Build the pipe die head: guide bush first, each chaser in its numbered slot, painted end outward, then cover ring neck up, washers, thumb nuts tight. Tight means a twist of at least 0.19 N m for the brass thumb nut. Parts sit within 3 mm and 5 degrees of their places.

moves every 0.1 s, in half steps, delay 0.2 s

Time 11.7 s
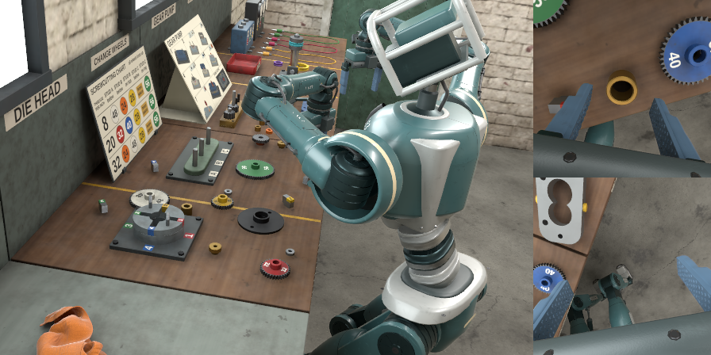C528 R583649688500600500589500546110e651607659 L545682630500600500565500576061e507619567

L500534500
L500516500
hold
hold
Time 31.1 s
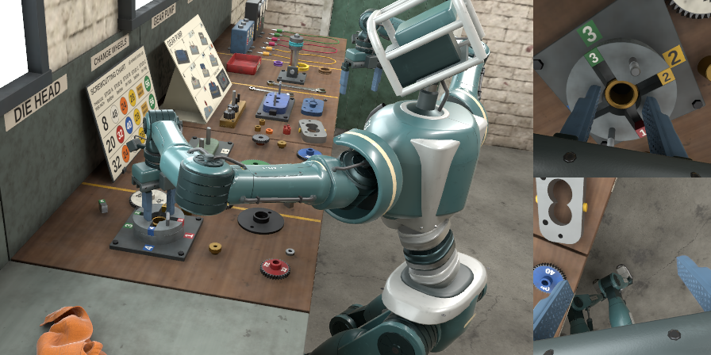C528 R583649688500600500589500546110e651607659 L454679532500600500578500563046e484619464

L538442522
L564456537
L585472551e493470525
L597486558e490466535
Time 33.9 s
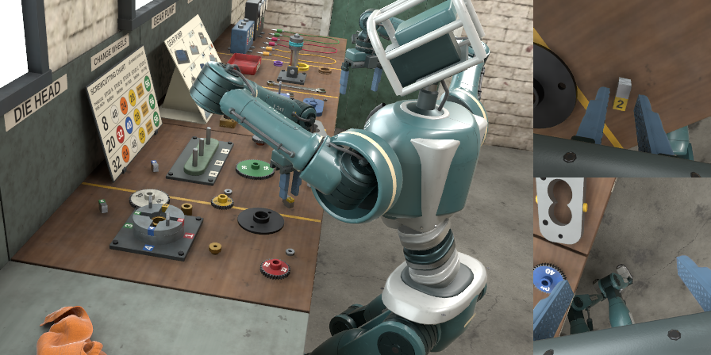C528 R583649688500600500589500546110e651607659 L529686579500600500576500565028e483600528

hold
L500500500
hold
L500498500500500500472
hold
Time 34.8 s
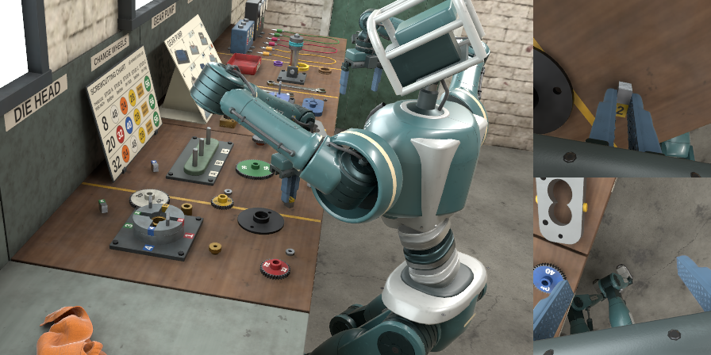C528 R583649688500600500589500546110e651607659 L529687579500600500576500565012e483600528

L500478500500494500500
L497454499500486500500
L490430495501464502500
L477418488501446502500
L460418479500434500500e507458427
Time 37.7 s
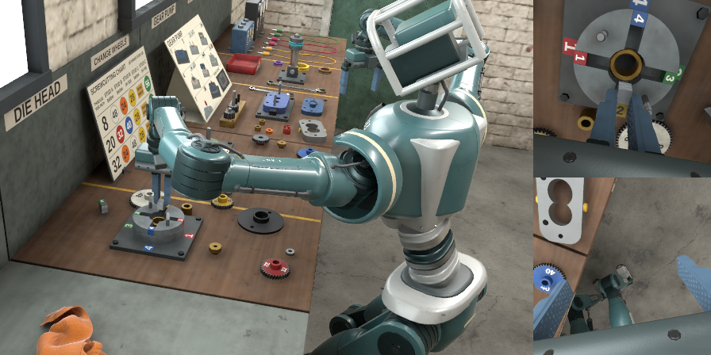C528 R583649688500600500589500546110e651607659 L455674539500600500401500513012e482615470

L502502499
L503506497
L501508497
L500506500
L500506500
L500508500
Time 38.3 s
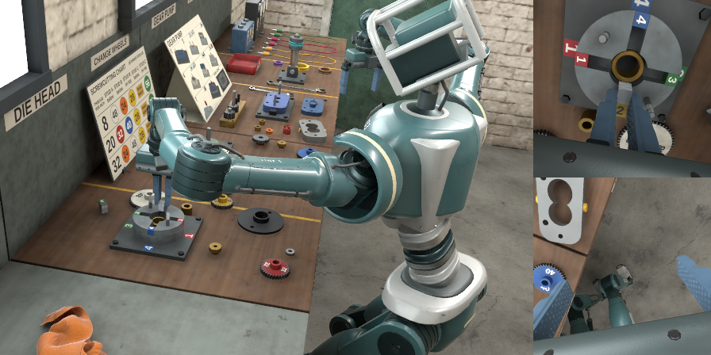C528 R583649688500600500589500546110e651607659 L455675539500600500401501513012e482615469

L500512500
L500514500
L500514500
L502512499
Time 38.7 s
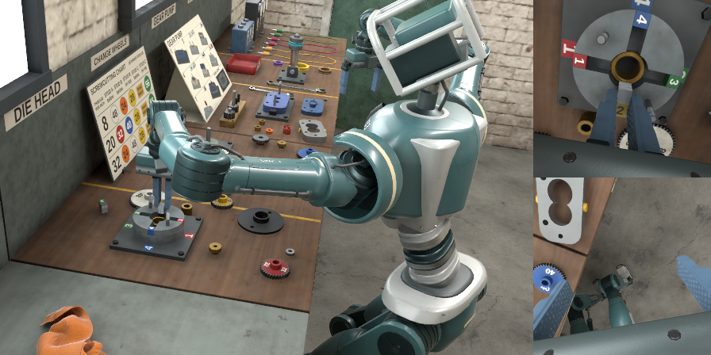C528 R583649688500600500589500546110e651607659 L455677539500600500401500513012e482616470

L502508499
hold
hold
L500504500500500500513
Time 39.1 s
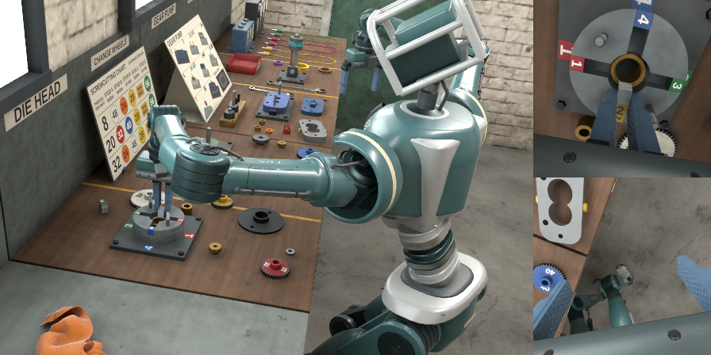C528 R583649688500600500589500546110e651607659 L455679539500600500401500513012e481616469

hold
hold
hold
L500502500
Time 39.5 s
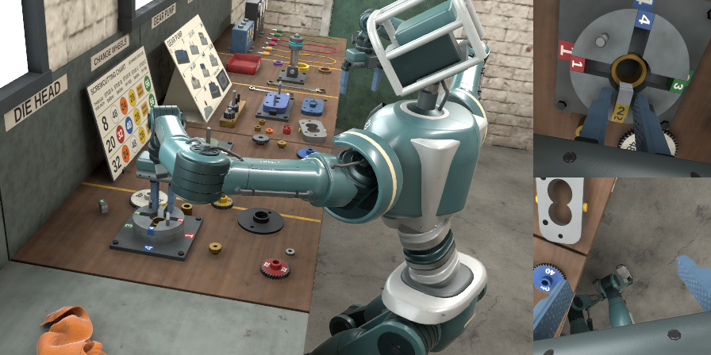C528 R583649688500600500589500546110e651607659 L455679539500600500401500513025e482617469

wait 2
L500482500
L500458500
L498432501
L494420502500496500500
L475430508500480500500
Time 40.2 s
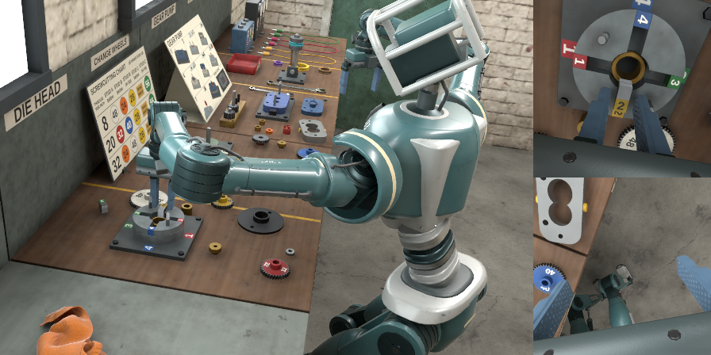C528 R583649688500600500589500546110e651607659 L455674539500600500401500513025e482615469

L453450517498464501500e492468536
L429470526498450501500e486468555
L411484532500442500500e483474568
L402498535500438500500
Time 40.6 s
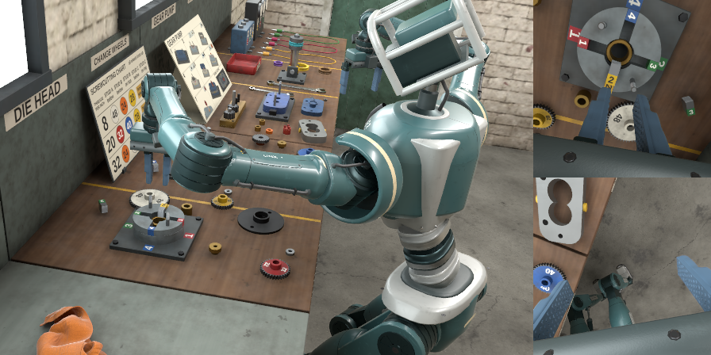C528 R583649688500600500589500546110e651607659 L449661541500600500400500496025e481609476

L402508535501438502500
L408526533501438502500
L417544528501440502500
L438562521501444502500
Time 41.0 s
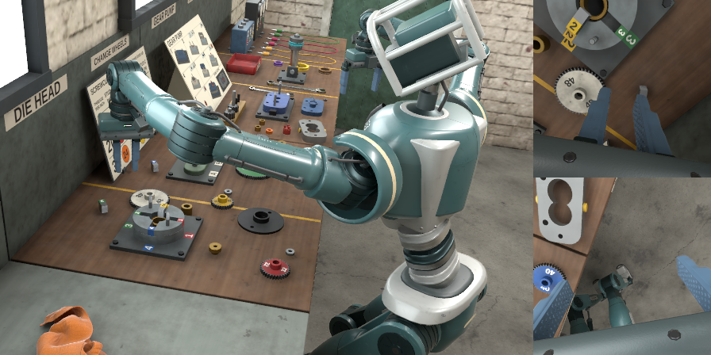C528 R583649688500600500589500546110e651607659 L431660547501600500409501458025e477607489

L460568514501452502500
L481558506501464502500
L492542502501476502500
L498520501501488502500
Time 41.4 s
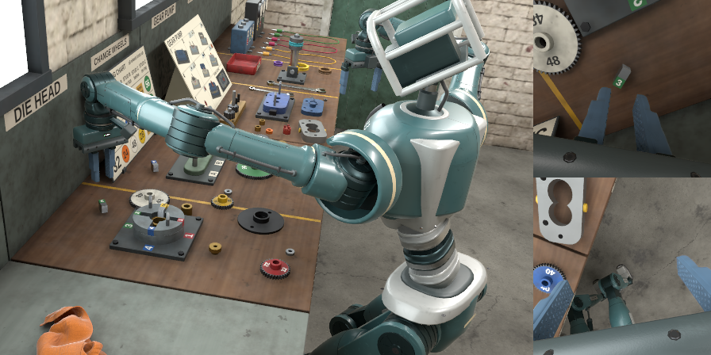C528 R583649688500600500589500546110e651607659 L418673552501600500435500424025e474614504

hold
hold
L504516499500524500503
L506532498500548500500
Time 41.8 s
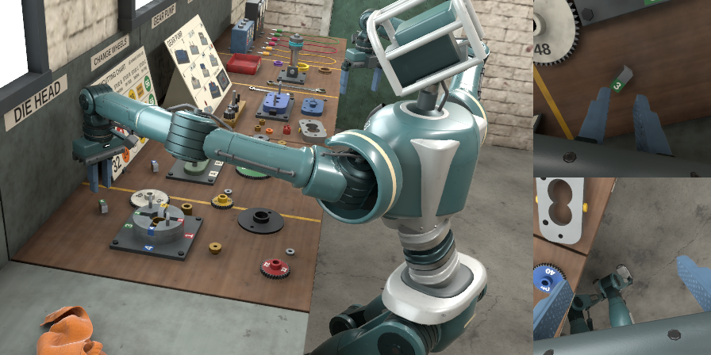C528 R583649688500600500589500546110e651607659 L417677552500600500442500419025e474615504

L506542498499560498500
L504542501499558498500
L503536501500538500500
L502528499e499504498
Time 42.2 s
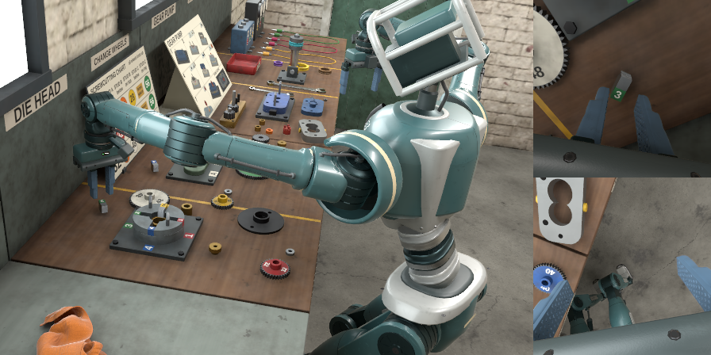C528 R583649688500600500589500546110e651607659 L418683552500600500419500442028e473619502

L502514499
L500506500
hold
hold
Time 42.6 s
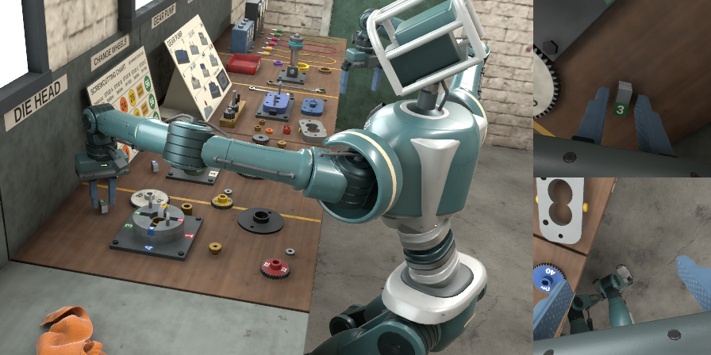C528 R583649688500600500589500546110e651607659 L418688552500600500413500451028e473619502

L500498500500500500472
hold
hold
hold
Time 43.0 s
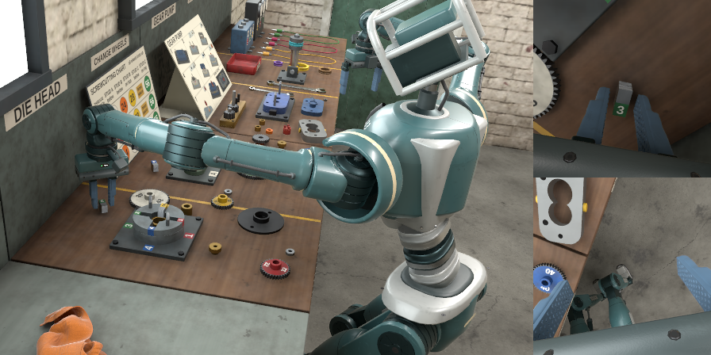C528 R583649688500600500589500546110e651607659 L418688552500600500413500451018e473619502

hold
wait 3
L500478500500496500500
L502454499500490500500
L505424496500474500500
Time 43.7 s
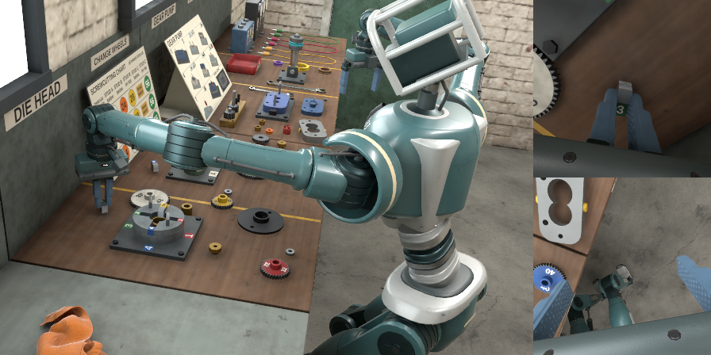C528 R583649688500600500589500546110e651607659 L418688552500600500413500451012e473619502

L510408493500458500500
L521400485500450500500
L538406474500448500500
L557428459500448500500
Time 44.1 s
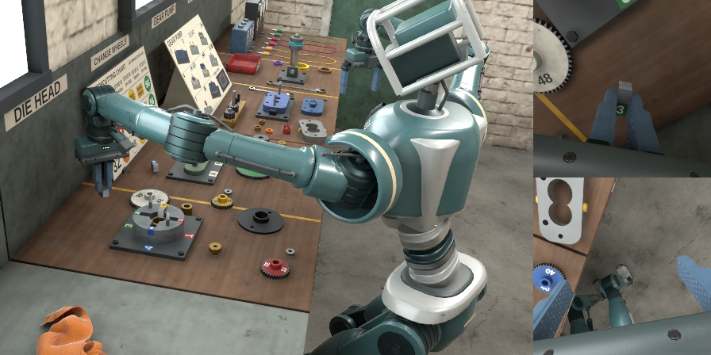C528 R583649688500600500589500546110e651607659 L420671551500600500426500433012e475611499

L573454450500448500500
L585480444500448500500e528490401
L585502444500450500500e529504405
L575522452501454497500e523526420
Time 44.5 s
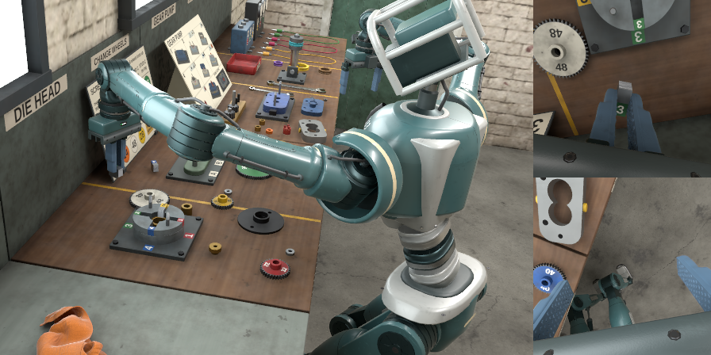C528 R583649688500600500589500546110e651607659 L432658543499600500455500411012e480606481

L559538461501460497500e515542439
L535556477499474498500
L514568491
L502560499
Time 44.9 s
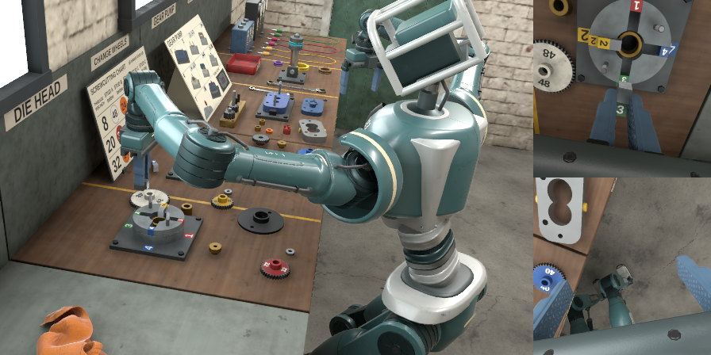C528 R583649688500600500589500546110e651607659 L445662534500600500482500402012e483611469

L500542500500500500500
L500520500
hold
hold
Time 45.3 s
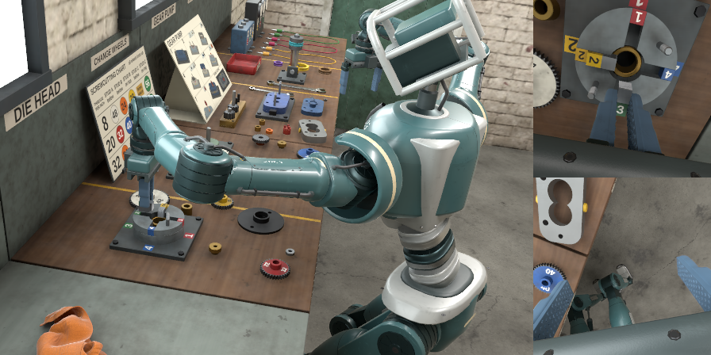C528 R583649688500600500589500546110e651607659 L447673533500600499487500401012e483615467

hold
L501500504
L501502504
L501504504
L501506502
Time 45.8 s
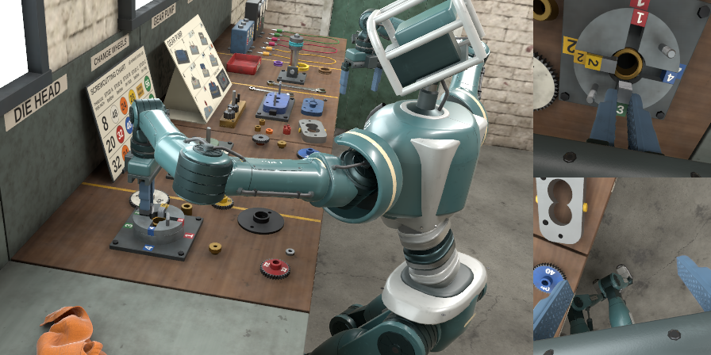C528 R583649688500600500589500546110e651607659 L447675533500600500487500401012e483615468

L500508500
L500508500
L500510500
L501514502
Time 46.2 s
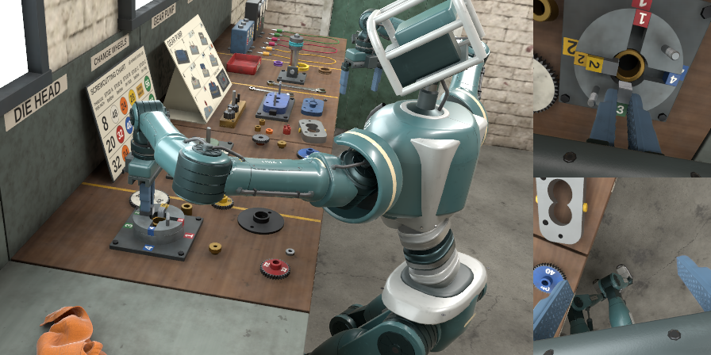C528 R583649688500600500589500546110e651607659 L447676533500600500487500401012e482616468

L501514502
L501512502502500499500e499516496
L501508502e499510498
Le499508498
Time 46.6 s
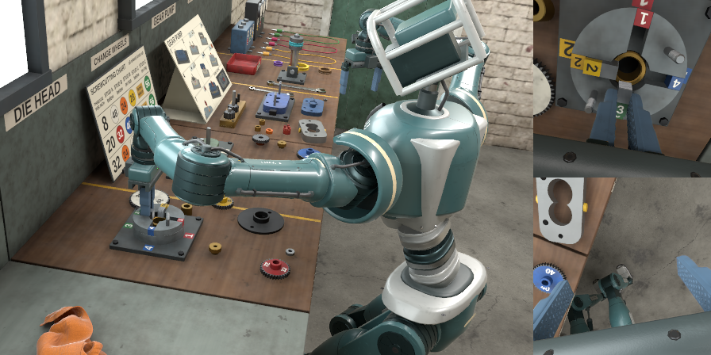C528 R583649688500600500589500546110e651607659 L447679533500600499487499401012e482617468

hold
hold
L501502502500500500513
hold
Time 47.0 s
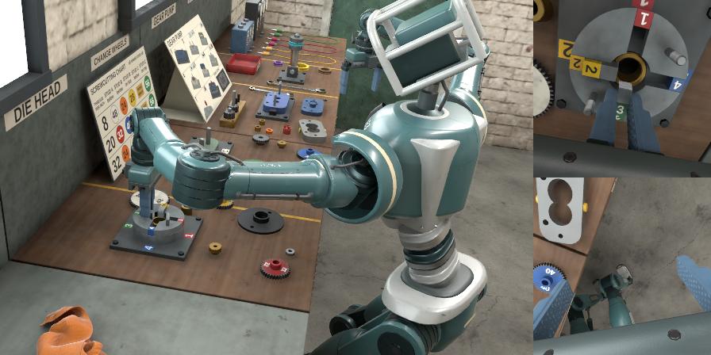C528 R583649688500600500589500546110e651607659 L447679533500600500487500401012e482618468

hold
hold
hold
hold
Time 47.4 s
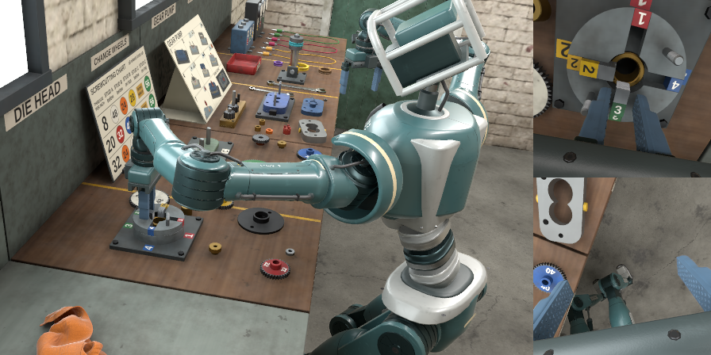C528 R583649688500600500589500546110e651607659 L447679533500600499487499401025e482618467

hold
L501476504
L502452506
L502428506501502502500
L508424506500508500500
L532438522500522500500
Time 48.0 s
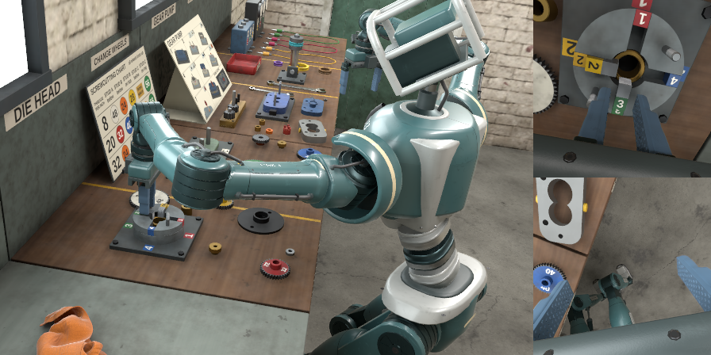C528 R583649688500600500589500546110e651607659 L448673534500600500486500401025e482616468

L561460542500538500500e497476518
L580480557498548501500e494472527
L589488565497552499500e490472536
L592496566499554498500e488478543
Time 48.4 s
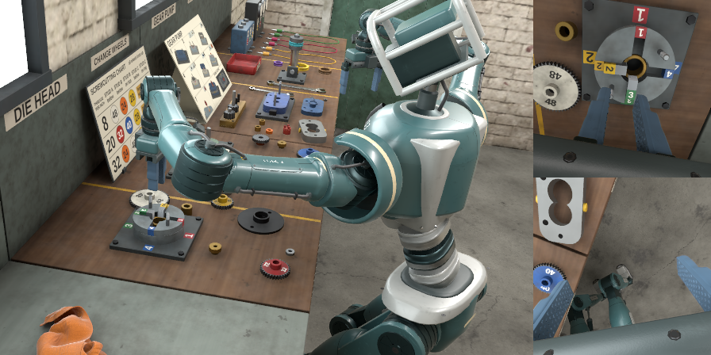C528 R583649688500600500589500546110e651607659 L456661540500600500468500405025e482612471

L594498565499554498500e490476547
L591500564500554500500e490474555
L589500565500552500500e490474564
L592502566499554498500e491474572
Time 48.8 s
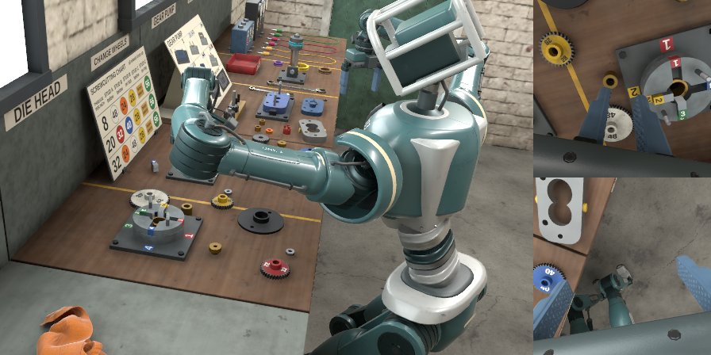C528 R583649688500600500589500546110e651607659 L475660554500600499434499425025e480606481

L592502566499554498500e493478580
L592500566499554498500e499476584
L592500566502552499500e504478589
L592500566502554499500e510480593
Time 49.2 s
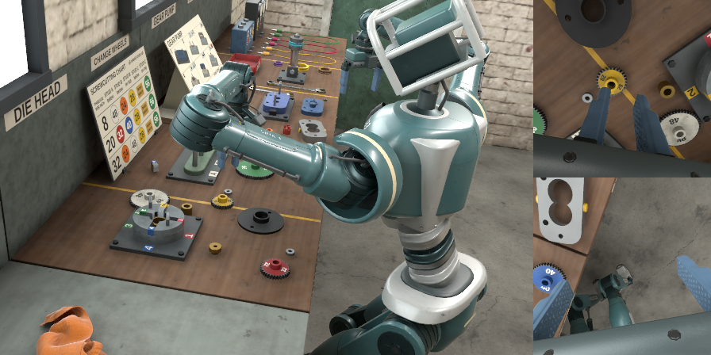C528 R583649688500600500589500546110e651607659 L494660568500600499410499456025e478601498

L590502566499554498500
L590502566499554498500
L590502566500552500500
L589506565500552500500
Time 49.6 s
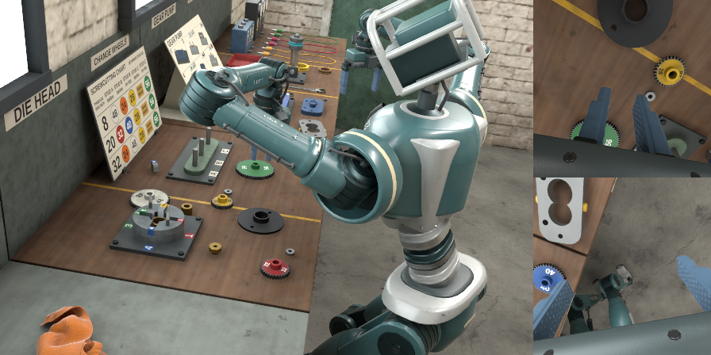C528 R583649688500600500589500546110e651607659 L511660580500600500401500489025e480598513

L589512565500552500500
L587524563499554498500e542510594
L584538562501554497500e545518591
L568554550502550499500
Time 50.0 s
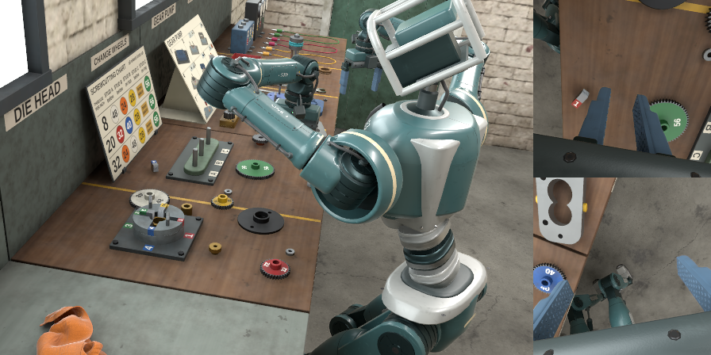C528 R583649688500600500589500546110e651607659 L532662596500600499405500531025e489599539

L549564537500544500500
L527558521500534500500
L511542509502522499500
L501522502502510499500
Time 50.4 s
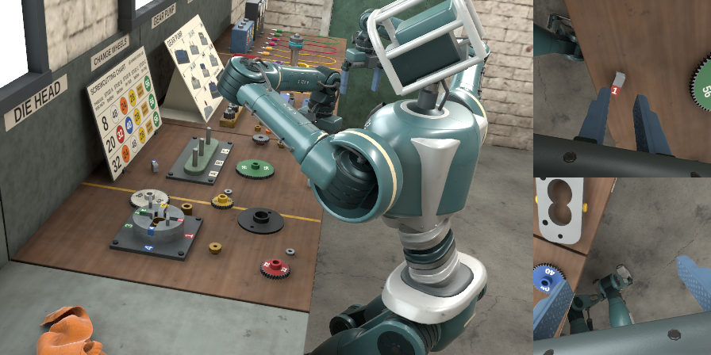C528 R583649688500600500589500546110e651607659 L545672605500600499420500559025e495604551

hold
hold
hold
L500514500500502500503
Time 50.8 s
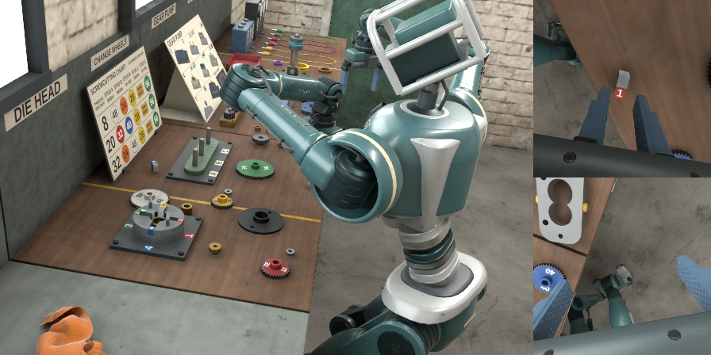C528 R583649688500600500589500546110e651607659 L546677606500600500426500567025e496607553

L502530499
L501538497500504500500
L500536500
L500530500
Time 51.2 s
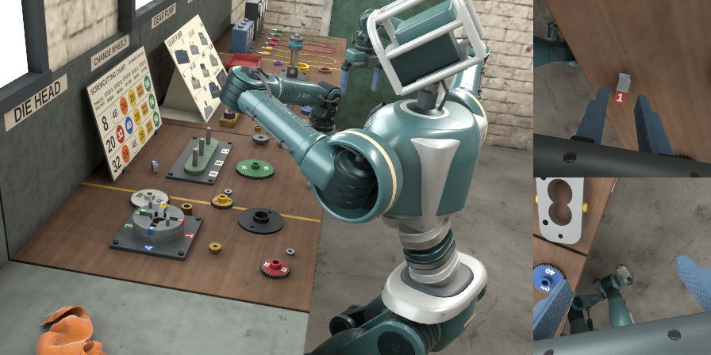C528 R583649688500600500589500546110e651607659 L546681606500600500427500568028e495609554

L500522500
L500510500
hold
L500500500
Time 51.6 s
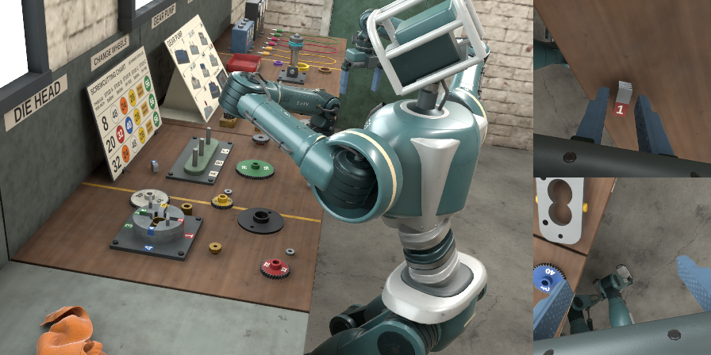C528 R583649688500600500589500546110e651607659 L546687606500600500427500569028e495612555

hold
L500500500500500500472
hold
hold
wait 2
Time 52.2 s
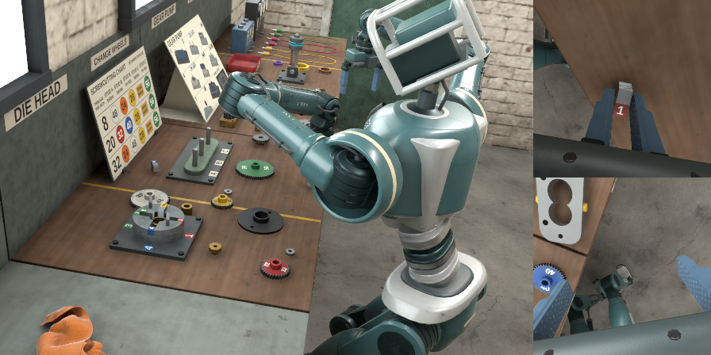C528 R583649688500600500589500546110e651607659 L546687606500600500427500569013e495612555

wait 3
L500476500500502500500
L497448499500506500500
L486420490500514500500
L472408477498520501500
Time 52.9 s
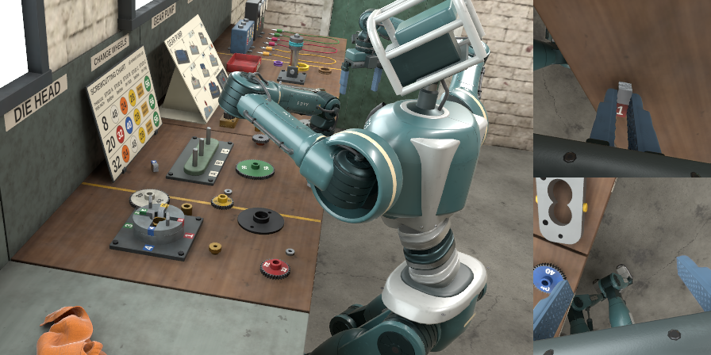C528 R583649688500600500589500546110e651607659 L546684606500600500428500570012e495610554

L452412460498524501500
L439430444498524501500
L425450433500524500500
L419468429500524500500e452496400
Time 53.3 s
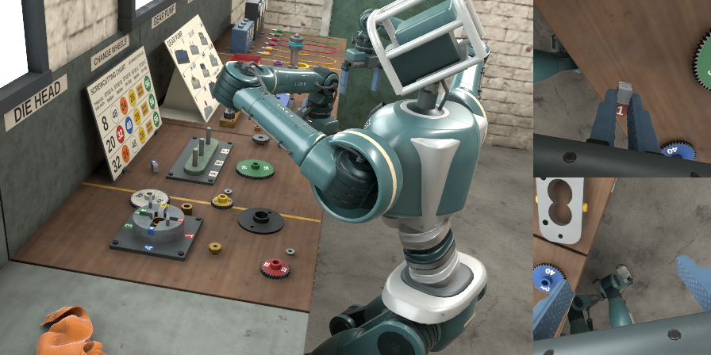C528 R583649688500600500589500546110e651607659 L539666600500600500439500579012e489603542

L414482426498524501500e455506395
L414492424498524501500e461518395
L414498426498524501500e467524393
L414500426498524501500e477524392
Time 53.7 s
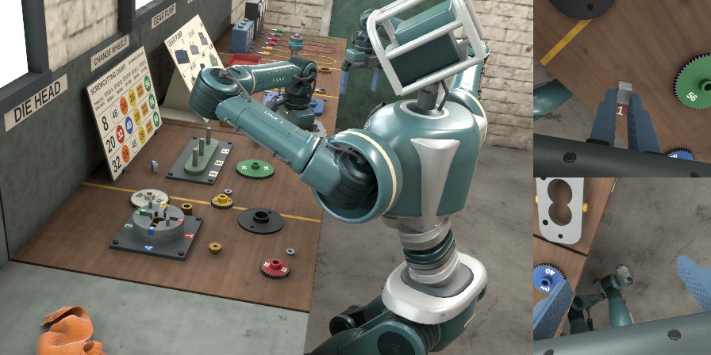C528 R583649688500600500589500546110e651607659 L522660585500600501454499589012e479604520

L414500426498524501500
L412498425498524501500
L412500427498524501500
L414500426498524501500
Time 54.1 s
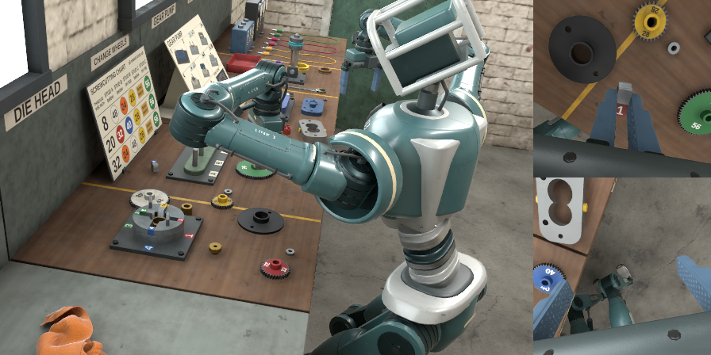C528 R583649688500600500589500546110e651607659 L504660569500600500470500595012e475610497

L414500426498526501500
L412500427500526500500e521524414
L412502427500524500500
L413504429499524503500
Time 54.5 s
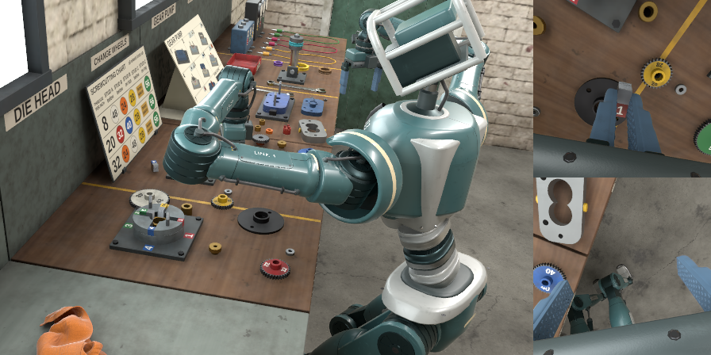C528 R583649688500600500589500546110e651607659 L488660555500600500485500599012e477616482

L415512430499524503500
L420522433498524501500
L442538449500520500500
L463552469500514500500
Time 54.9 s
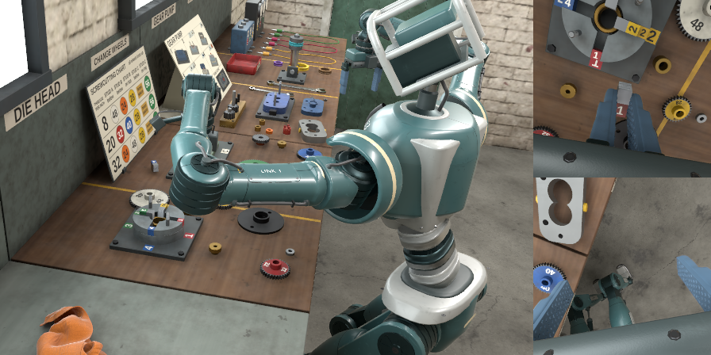C528 R583649688500600500589500546110e651607659 L468662537500600500505500600012e483623464

L484552488
L496540499
L501522502
L503508501
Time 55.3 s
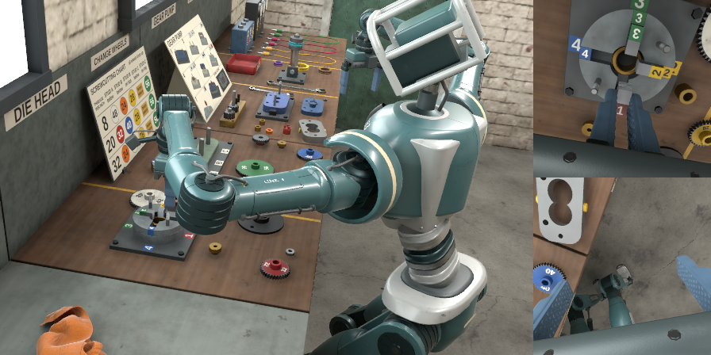C528 R583649688500600500589500546110e651607659 L461671531500600500513500599012e485626461

hold
hold
L499502498500502500500
L497506499
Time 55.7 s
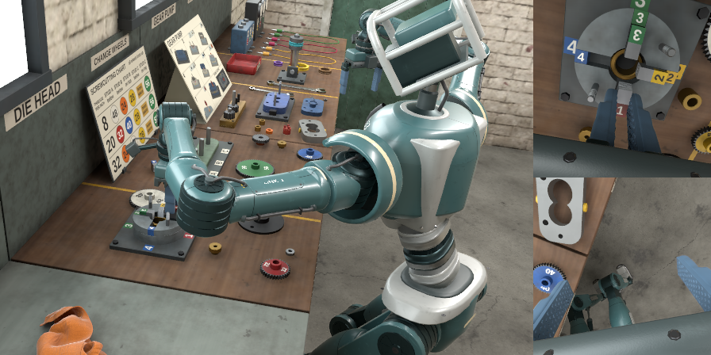C528 R583649688500600500589500546110e651607659 L461674531500600500513500599012e485626461

L497506499500502500500
L500506500
L500506500
L500508500
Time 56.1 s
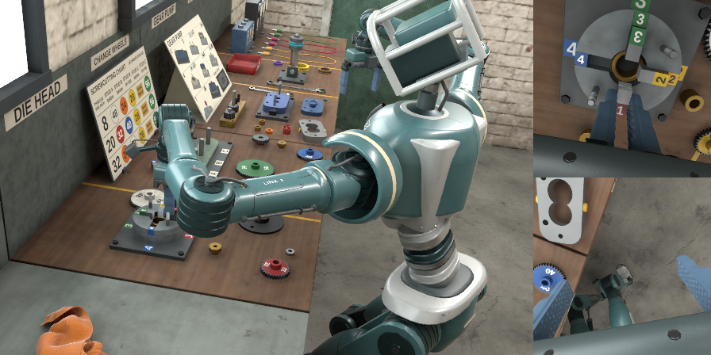C528 R583649688500600500589500546110e651607659 L461675531500600500514500599012e485626461

L500510500
L500512500
L500514500
L500514500
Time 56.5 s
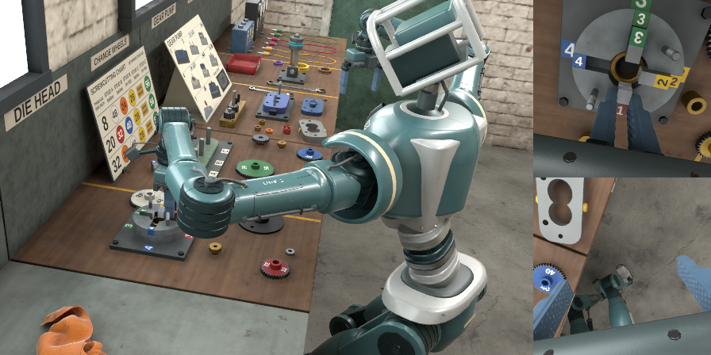C528 R583649688500600500589500546110e651607659 L461677531500600500514500599012e485627461

hold
hold
hold
L500502500500500500513
hold
